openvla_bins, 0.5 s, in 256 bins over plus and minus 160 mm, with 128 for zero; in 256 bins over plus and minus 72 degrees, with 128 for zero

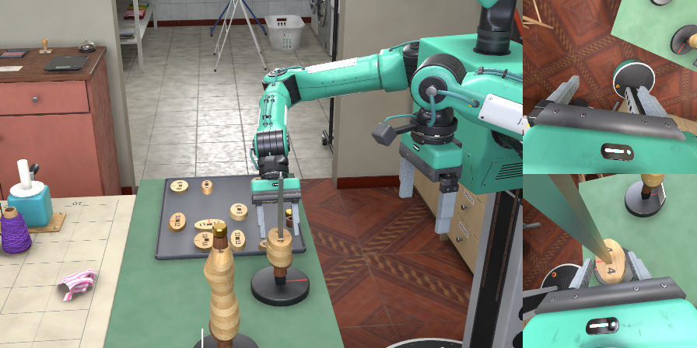R 41 133 1421, 8 97 -24, -99 6 -9, 65. L 260 53 1002, 1 90 44, -26 -42 87, 110. Base. Camera 1714, -1 -90 -44

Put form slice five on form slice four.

104 88 210 128 127 129 145 128 128 128 128 128 128 255 128 128 128
